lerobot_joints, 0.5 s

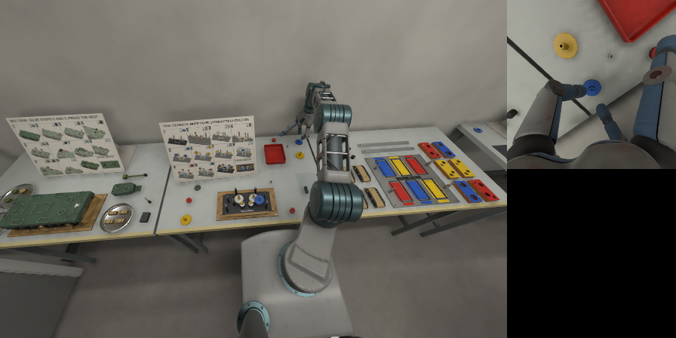R joints 31 -22 62 48 -1 70 -13, 723 -169 71, -1 1 -100, 100 9 -1, 31, tips 0 -25 157, 124 0 138, 0 25 157, -124 0 138. Torso joints 573. Base. Camera 13 158 755, 58 -4 -82, -7 -100 0
{"j1.pos": 31.3, "j2.pos": -21.9, "j3.pos": 61.7, "j4.pos": 48.4, "j5.pos": -1.1, "j6.pos": 70.3, "j7.pos": -13.4, "grip.pos": 19, "thumb_x.pos": 0.0, "thumb_y.pos": -24.9, "thumb_z.pos": 157.5, "index_x.pos": 124.0, "index_y.pos": 0.0, "index_z.pos": 138.2, "middle_x.pos": 0.0, "middle_y.pos": 25.3, "middle_z.pos": 157.5, "ring_x.pos": -123.7, "ring_y.pos": 0.0, "ring_z.pos": 138.4, "t1.pos": 573.0, "forward.pos": 0.0, "left.pos": 0.0, "turn_left.pos": 0.0}

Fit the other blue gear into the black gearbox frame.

{"j1.pos": 30.4, "j2.pos": -20.8, "j3.pos": 63.9, "j4.pos": 46.4, "j5.pos": -0.5, "j6.pos": 69.7, "j7.pos": -14.4, "grip.pos": 19, "thumb_x.pos": 0.0, "thumb_y.pos": -24.8, "thumb_z.pos": 157.1, "index_x.pos": 124.1, "index_y.pos": 0.0, "index_z.pos": 137.8, "middle_x.pos": 0.0, "middle_y.pos": 25.0, "middle_z.pos": 157.5, "ring_x.pos": -123.8, "ring_y.pos": 0.0, "ring_z.pos": 137.9, "t1.pos": 573.1, "forward.pos": 0.0, "left.pos": 0.0, "turn_left.pos": 0.0}
